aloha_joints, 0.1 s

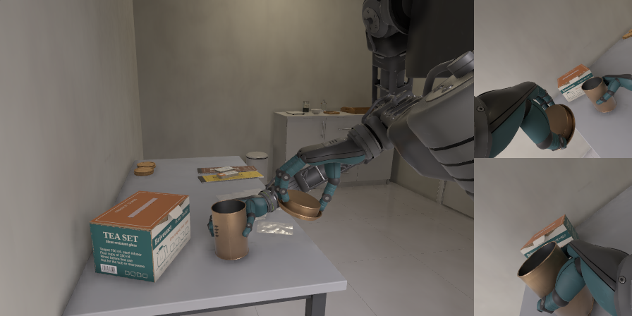R joints -27 20 -2 92 -44 20 134, 419 -248 68, 48 81 -35, 86 -51 1, 74, tips 17 0 125, 21 90 125, 4 90 125, -12 91 121. L joints 57 14 -112 126 -6 -102 101, 301 -71 213, 29 -7 -95, -93 22 -30, 64, tips 15 -7 125, 22 -85 125, 4 -87 125, -12 -81 122. Torso joints 464. Base. Camera 518 467 431, -16 -96 -24, -99 16 0
[0.998, 0.236, -1.954, 2.195, -0.104, -1.774, 1.770, 0.67, 0.015, -0.007, 0.125, 0.022, -0.085, 0.125, 0.004, -0.087, 0.125, -0.012, -0.081, 0.122, -0.467, 0.350, -0.030, 1.598, -0.773, 0.345, 2.335, 0.77, 0.017, 0.000, 0.125, 0.021, 0.090, 0.125, 0.004, 0.090, 0.125, -0.012, 0.091, 0.121, 0.464, 0.000, 0.000, 0.000]

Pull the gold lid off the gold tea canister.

[0.928, 0.253, -2.041, 2.192, -0.237, -1.888, 1.871, 0.51, 0.018, -0.061, 0.107, 0.020, -0.053, 0.119, 0.005, -0.068, 0.121, -0.011, -0.073, 0.121, -0.465, 0.349, -0.034, 1.590, -0.775, 0.343, 2.334, 0.61, 0.017, 0.053, 0.116, 0.021, 0.059, 0.122, 0.004, 0.074, 0.123, -0.011, 0.081, 0.121, 0.464, 0.000, 0.000, 0.000]
